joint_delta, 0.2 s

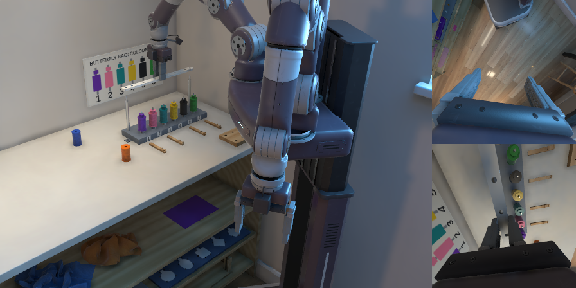R joints 61 53 12 71 0 44 -95, 301 -627 1010, 0 0 -100, -56 83 0, 21. L joints 60 7 38 123 0 13 -1, 182 402 1039, 0 -1 -100, -87 50 0, 94. Torso joints 850. Base. Camera 471 1184 1704, -19 -85 -48, -98 20 4

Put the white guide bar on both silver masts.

R499518506492500482501479 L500500500500500500500500 B500500500
